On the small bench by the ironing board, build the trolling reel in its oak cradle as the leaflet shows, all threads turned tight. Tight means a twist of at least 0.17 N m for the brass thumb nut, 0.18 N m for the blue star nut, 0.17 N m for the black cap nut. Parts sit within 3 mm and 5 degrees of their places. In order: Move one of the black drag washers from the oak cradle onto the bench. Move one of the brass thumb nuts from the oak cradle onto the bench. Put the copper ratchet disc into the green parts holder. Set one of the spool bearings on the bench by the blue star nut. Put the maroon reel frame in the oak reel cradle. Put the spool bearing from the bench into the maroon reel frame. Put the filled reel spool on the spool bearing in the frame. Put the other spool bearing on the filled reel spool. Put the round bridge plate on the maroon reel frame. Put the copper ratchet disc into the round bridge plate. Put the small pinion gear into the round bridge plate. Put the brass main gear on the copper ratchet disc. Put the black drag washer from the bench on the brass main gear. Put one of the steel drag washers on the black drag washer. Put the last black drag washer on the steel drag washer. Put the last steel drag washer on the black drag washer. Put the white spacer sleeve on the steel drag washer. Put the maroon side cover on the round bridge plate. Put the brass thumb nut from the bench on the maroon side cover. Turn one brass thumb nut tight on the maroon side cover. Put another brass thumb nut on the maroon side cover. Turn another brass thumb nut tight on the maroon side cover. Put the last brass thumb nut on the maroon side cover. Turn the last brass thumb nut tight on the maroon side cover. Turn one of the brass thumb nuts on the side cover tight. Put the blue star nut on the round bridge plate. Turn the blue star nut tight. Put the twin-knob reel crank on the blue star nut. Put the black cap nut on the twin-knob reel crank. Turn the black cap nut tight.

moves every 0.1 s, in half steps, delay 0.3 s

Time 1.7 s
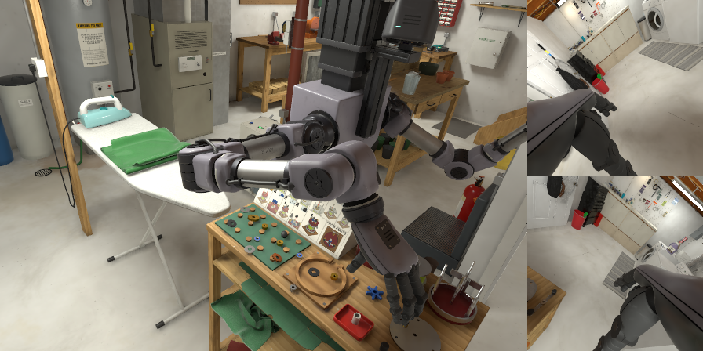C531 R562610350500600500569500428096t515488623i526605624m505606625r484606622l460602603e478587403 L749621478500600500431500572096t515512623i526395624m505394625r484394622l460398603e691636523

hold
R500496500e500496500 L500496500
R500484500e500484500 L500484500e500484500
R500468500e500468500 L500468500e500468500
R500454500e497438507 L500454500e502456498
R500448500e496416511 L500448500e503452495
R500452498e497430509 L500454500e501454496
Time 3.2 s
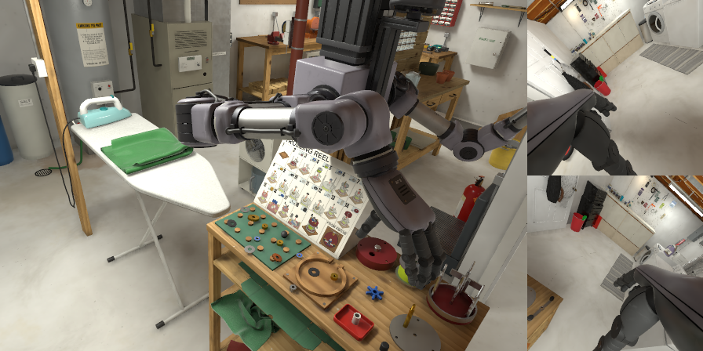C531 R562589350500600500569500428096t515488623i526605624m505606625r484606622l460602603e477563405 L749600478500600500431500572096t515512623i526395624m505394625r484394622l460398603e691616522

Re503512493
hold
hold
hold
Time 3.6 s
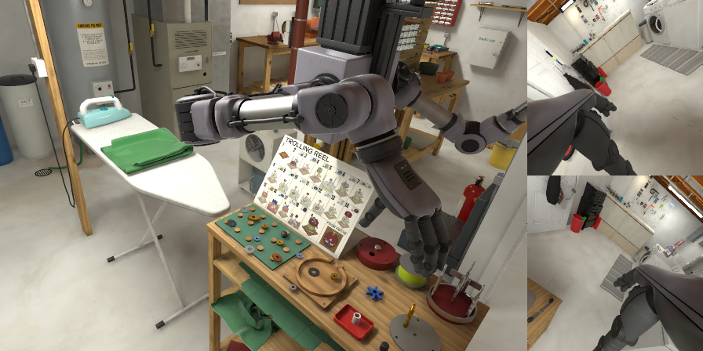C531 R562584350500600500569500428096t515488623i526605624m505606625r484606622l460602603e478561403 L749595478500600500431500572096t515512623i526395624m505394625r484394622l460398603e691609523

hold
B498499502
B494498508
B488496515
B481494521
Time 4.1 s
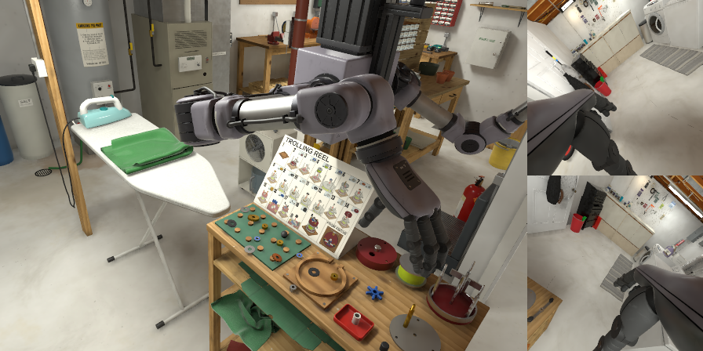C531 R562584350500600500569500428096t515488623i526605624m505606625r484606622l460602603e478561403 L749595478500600500431500572096t515512623i526395624m505394625r484394622l460398603e691610523

B475491528
B471489534
B467487540
B461485546
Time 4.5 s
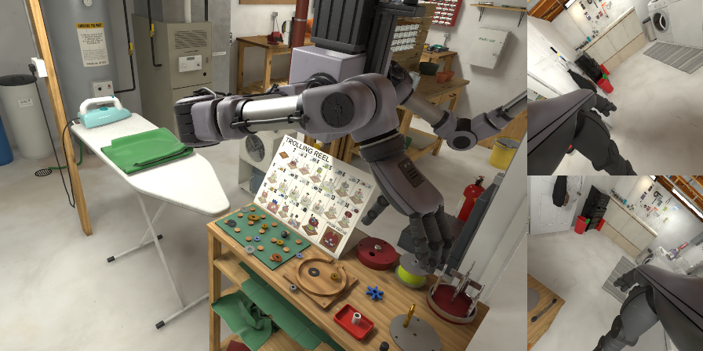C531 R564584353500600500572500431096t515488623i526605624m505606625r484606622l460602603e478561402 L745595489500600500428500569096t515512623i526395624m505394625r484394622l460398603e686609529

B455483552
B451481557
B448479562
B445477567
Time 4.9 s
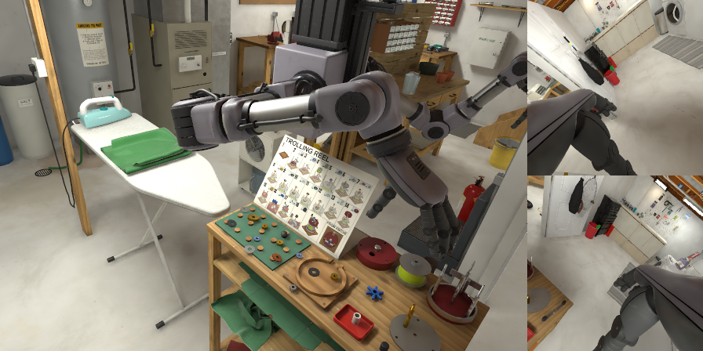C531 R569584359500600500580500440096t515488623i526605624m505606625r484606622l460602603e477561399 L732595517500600500420500560096t515512623i526395624m505394625r484394622l460398603e670609548

B441476571
B437474575
B435473576
B433472580
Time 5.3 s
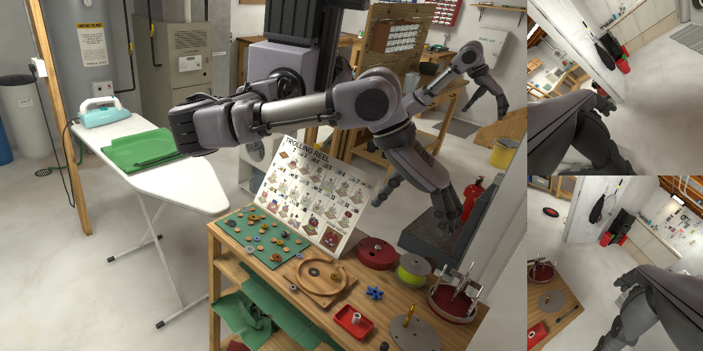C531 R575584371500600500590500456096t515488623i526605624m505606625r484606622l460602603e478561393 L707595556500600500410500544096t515512623i526395624m505394625r484394622l460398603e641610574

B432471582
B430470585
B429470586
B429470585
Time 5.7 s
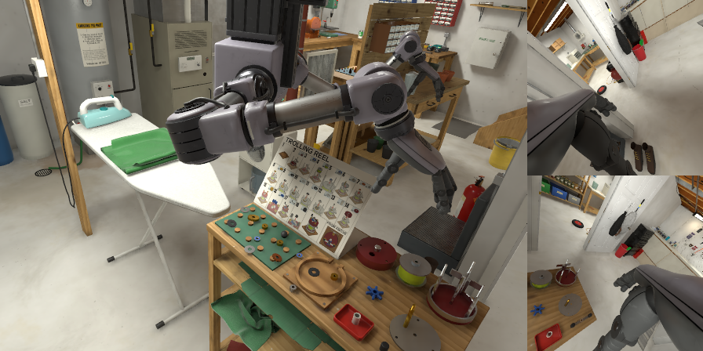C531 R579584386499600500597501477096t515488623i526605624m505606625r484606622l460602603e479561386 L666595596500600500403500523096t515512623i526395624m505394625r484394622l460398603e599610599

B430470584
B428469586
B429470585
B431471583
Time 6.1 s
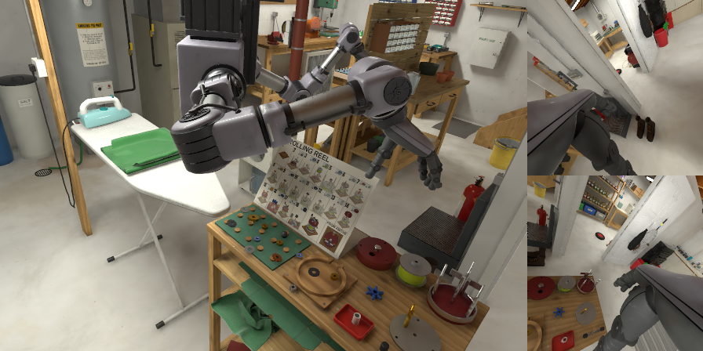C531 R579584404500600500600500502096t515488623i526605624m505606625r484606622l460602603e483561379 L613595628500600500400500498096t515512623i526395624m505394625r484394622l460398603e547610615

B435473578
B436473577
B437474575
B441476570
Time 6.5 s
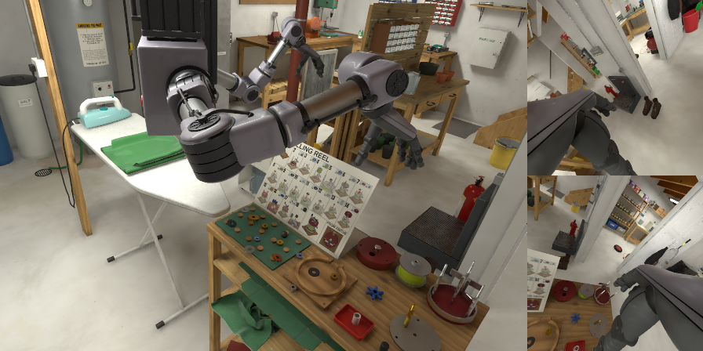C531 R576584420499600500597501526096t515488623i526605624m505606625r484606622l460602603e488561373 L554595646500600500403500474096t515512623i526395624m505394625r484394622l460398603e492610617

B444477568
B447478563
B451481558
B456483551
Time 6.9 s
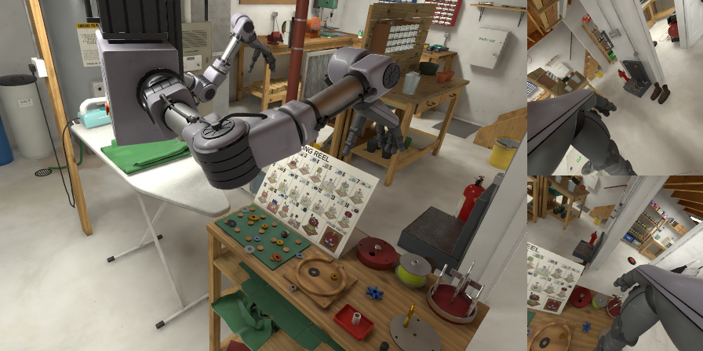C531 R569584434500600500589501546096t515488623i526605624m505606625r484606622l460602603e494561369 L500595650500600500411500454096t515512623i526395624m505394625r484394622l460398603e446610609

B461485547
B466487541
B471489535
B476491528
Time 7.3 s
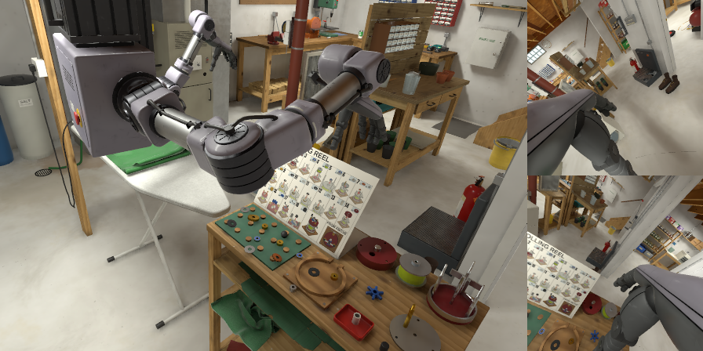C531 R562584443500600500580500560096t515488623i526605624m505606625r484606622l460602603e499561367 L459595645500600500420500440096t515512623i526395624m505394625r484394622l460398603e410610594

B481494522
B487496515
B493498509
hold
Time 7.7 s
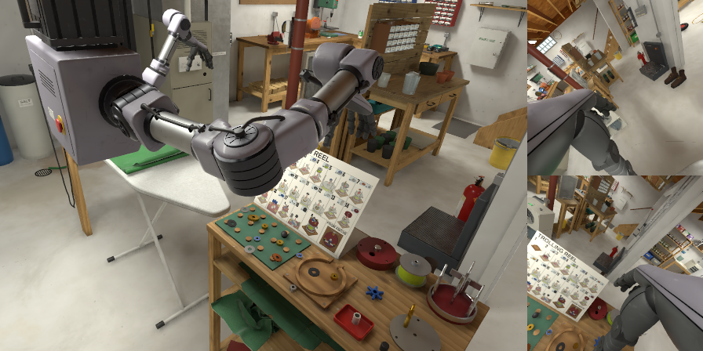C531 R558584448500600500574500567096t515488623i526605624m505606625r484606622l460602603e502561366 L435595639500600500426500433096t515512623i526395624m505394625r484394622l460398603e390610583

hold
hold
hold
hold
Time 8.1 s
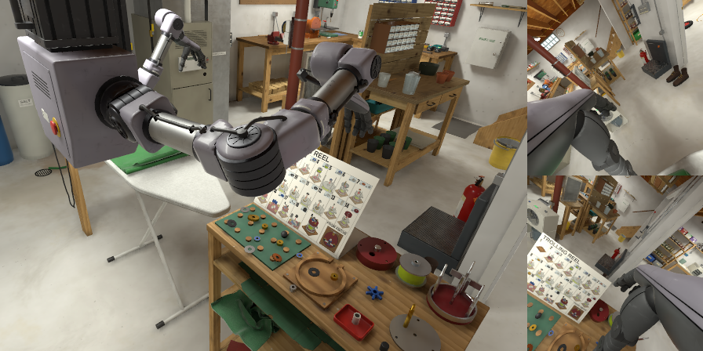C531 R557584449500600500573500569096t515488623i526605624m505606625r484606622l460602603e503561366 L430595637500600500427500431096t515512623i526395624m505394625r484394622l460398603e385610579

hold
Rr501494501l500499500
Rr503467498l504482506
Rr505439474l510452499
Rr504444453l512438474
Rr502469449l508456454
Rr500492468l503482458
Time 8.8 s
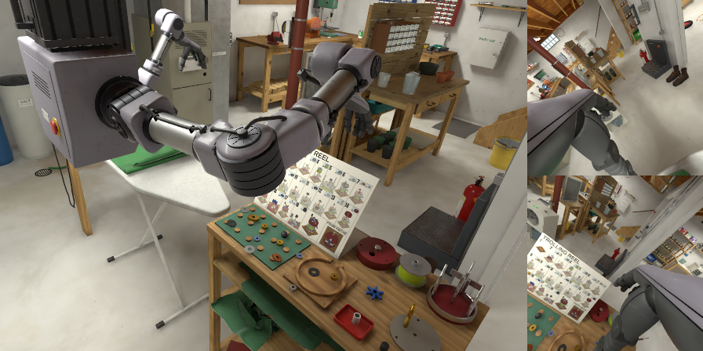C531 R557584449500600500573500569096t515488623i526605624m505606625r485596623l461598605e503561366 L430595637500600500427500431096t515512623i526395624m505394625r484394622l460398603e385609579

Rr500499488
Rr500500496
Rl500501498
R498500502502502502500r500500499
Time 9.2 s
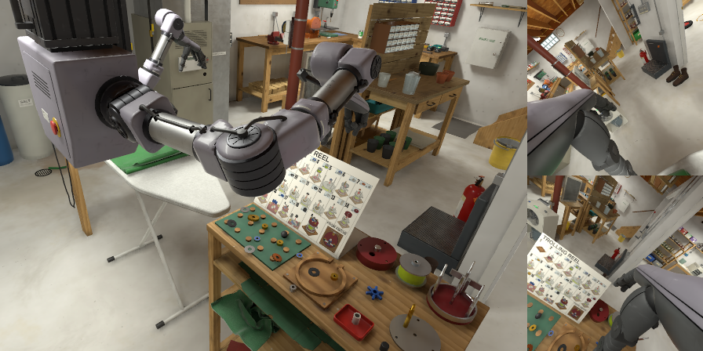C531 R557584449500600500573500569096t515488623i526605624m505606625r489540570l473537567e503561366 L430595637500600500427500431096t515512623i526395624m505394625r484394622l460398603e385609579

R497500507505504503500
R494498513509506507500
R493498517514508510500
R490496522518510513500
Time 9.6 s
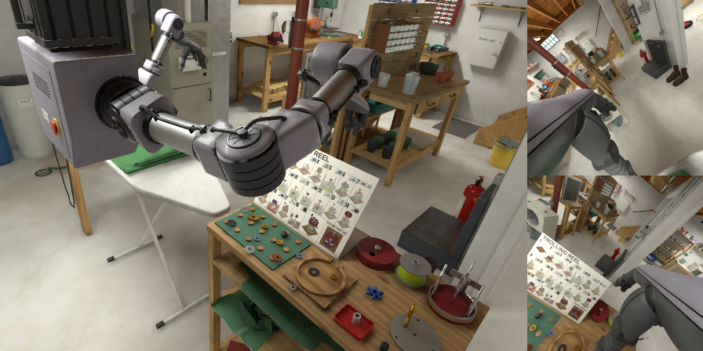C531 R557584449500600500573500568096t515488623i526605624m505606625r489540566l473538560e503562366 L430595637500600500427500431096t515512623i526395624m505394625r484394622l460398603e385609579

R488496526521514519500e500506500
R487492531524518522500
R486490535529520526500
R482486540533522529500
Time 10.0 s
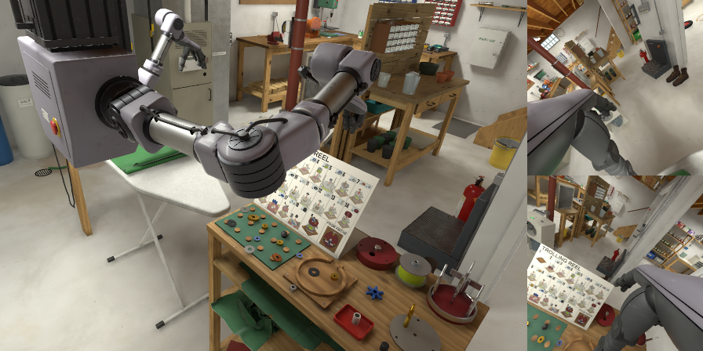C531 R555583453493599510577499564096t515488623i526605624m505606625r489540566l473538560e504563366 L430595637500600500427500431096t515512623i526395624m505394625r484394622l460398603e385609579

R481482544536526534500
R485478541537528538500
R487474543540530546500
R487470545543532551500
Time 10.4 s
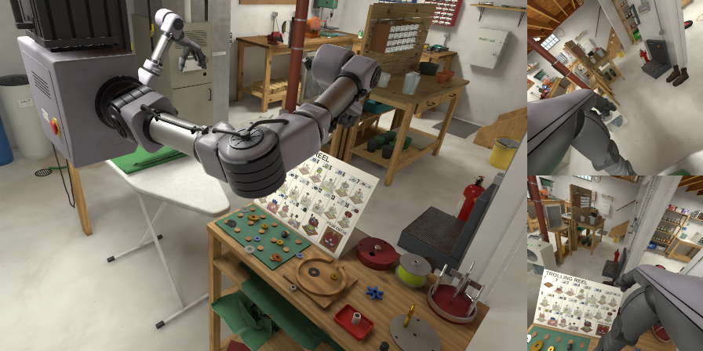C531 R551581461478592531585502552096t515488623i526605624m505606625r489540566l473538560e504563366 L430595637500600500427500431096t515512623i526395624m505394625r484394622l460398603e385610579

R491466540542534556500
R495462539543536562500
R500458536544536570500
R507454531545538575500
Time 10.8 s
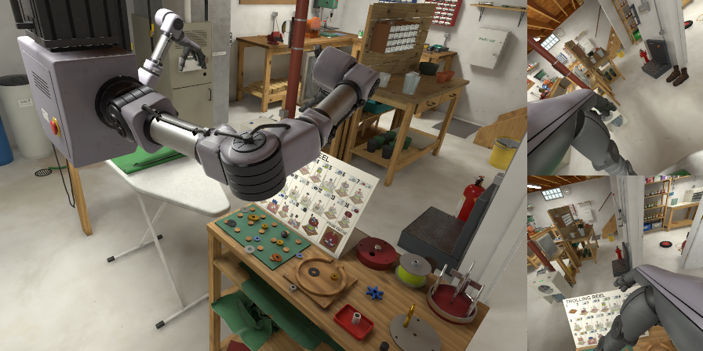C531 R547575471462570561592518536096t515488623i526605624m505606625r489540566l473538560e504564367 L430595637500600500427500431096t515512623i526395624m505394625r484394622l460398603e385609579

R515454526546540581500
R524458520545538586500
R531460513546538592500
R539464505544536594500
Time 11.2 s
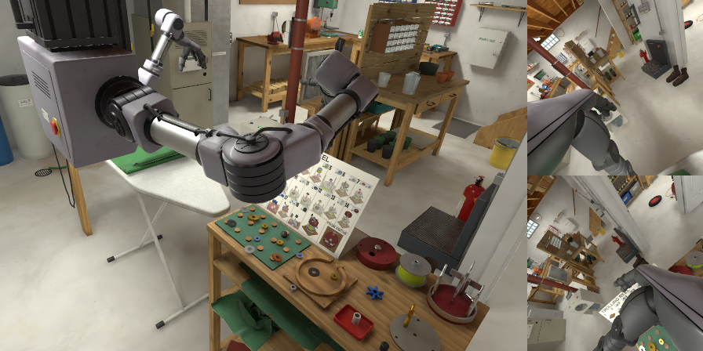C531 R547564480459525587582553523096t515488623i526605624m505606625r489540566l473538560e505566367 L430595637500600500427500431096t515512623i526395624m505394625r484394622l460398603e385609579

R545470500547536599500
R554480495546534606500
R557490490547532610500
R562500483546532612500
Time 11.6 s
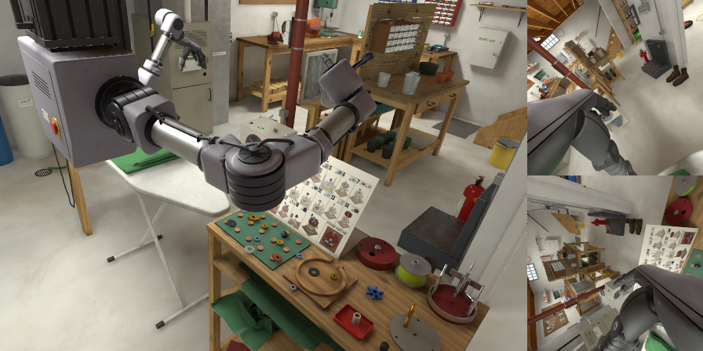C531 R554554483485475596541586529096t515488623i526605624m505606625r489540566l473538560e505570367 L430595637500600500427500431096t515512623i526395624m505394625r484394622l460398603e385610579

R561512479548530614500
R561518477549528611500
R559516480555532606500
R546500484549538575500
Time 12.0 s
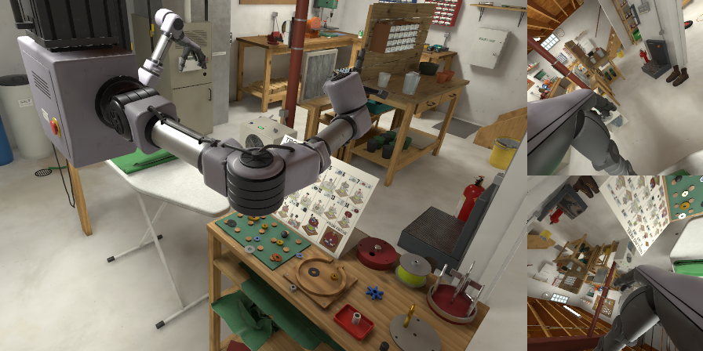C531 R568550480538454580481581555096t515488623i526605624m505606625r489540566l473538560e505573368 L430595637500600500427500431096t515512623i526395624m505394625r484394622l460398603e385609579

R530486487535542541500
R518484485522544523500
R511494482515544518500e502494498
R506506477511542518500e502504498
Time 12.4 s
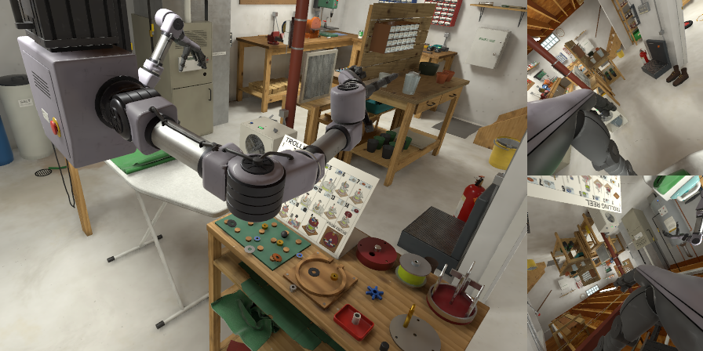C531 R581553475581473552456531585096t515488623i526605624m505606625r489540566l473538560e505576368 L430595637500600500427500431096t515512623i526395624m505394625r484394622l460398603e385609579

R501520471508540525500
R500536465511538539500
R500558465518536558500
R501576469529532574500
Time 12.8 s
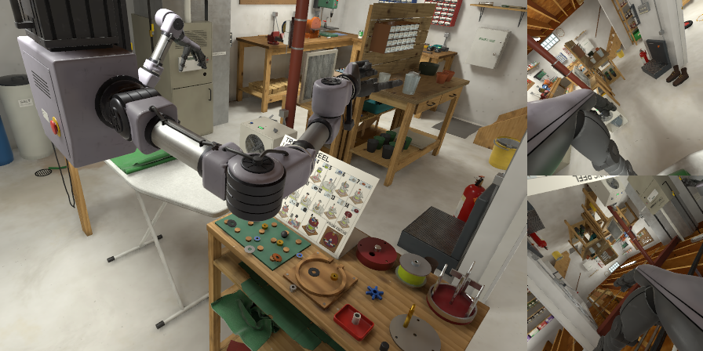C531 R585553470596482521481513597096t515488623i526605624m505606625r489540566l473538560e505575368 L430595637500600500427500431096t515512623i526395624m505394625r484394622l460398603e385609579

R500590474538530583500
R495596481545530586500
R489594484546532581500
R485584486543536574500
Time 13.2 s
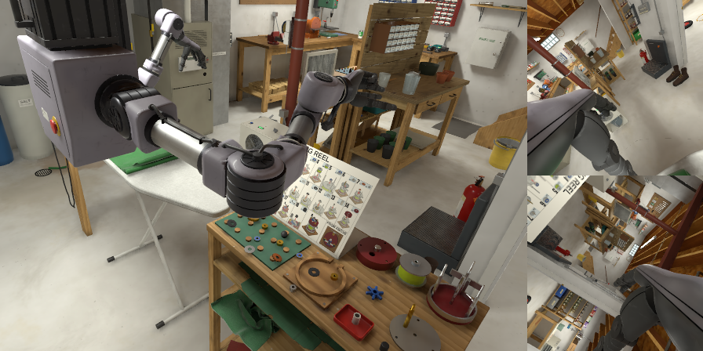C531 R586565462598520496504497600096t515488623i526605624m505606625r489540566l473538560e505572367 L430595637500600500427500431096t515512623i526395624m505394625r484394622l460398603e385609579

R482576489540536568500
R480564489535536561500
R476558492530534556500
R476552492527534552500
